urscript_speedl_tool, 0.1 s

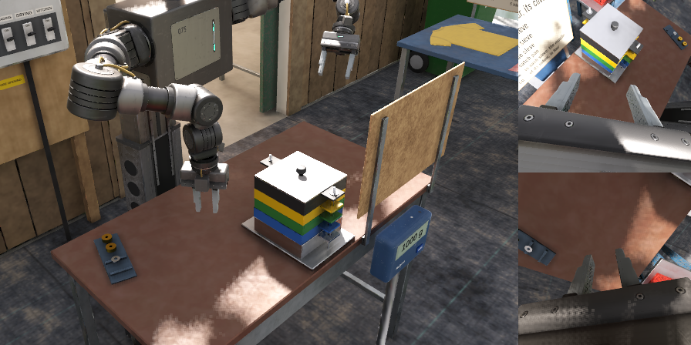R -126 833 1102, 0 100 0, 99 0 -12, 33. L 231 650 1531, -22 71 -67, -95 0 31, 71. Base. Camera 1049, 0 55 83, 100 -1 0

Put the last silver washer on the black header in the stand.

speedl(in_tool([-0.022, -0.163, 0.058, 0.00, 0.00, 0.45]), a=5) # right
rq_move(179) # right
speedl(in_tool([0.000, 0.000, 0.000, 0.00, 0.00, 0.00]), a=5) # left
rq_move(90) # left
set_base([0.000, 0.000, 0.00])
